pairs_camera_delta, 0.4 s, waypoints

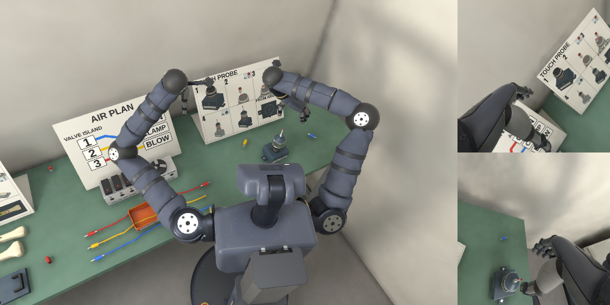R 242 -149 1189, -6 54 84, 100 8 1, 68, tips 15 5 125, 21 88 126, 4 88 125, -12 89 122, -27 89 109. L -164 -192 1119, -5 54 84, 10 84 -53, 96, tips 15 12 123, 21 -106 124, 4 -106 125, -13 -107 122, -28 -104 102. Base. Camera 1170, 5 -54 -84

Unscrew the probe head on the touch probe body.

R: position x=-18 y=+29 z=+15 rotation rx=-1.1 ry=+13.9 rz=+21.2 grip=+1 thumb thumb_x=-1 thumb_y=+0 thumb_z=+0 index index_x=+0 index_y=-1 index_z=+0 middle middle_x=+0 middle_y=+0 middle_z=+0 ring ring_x=+0 ring_y=+0 ring_z=+0 little little_x=+0 little_y=+2 little_z=+0 | L: position x=+0 y=+0 z=+0 | base forward=+0 left=+0 turn_left=+0.0
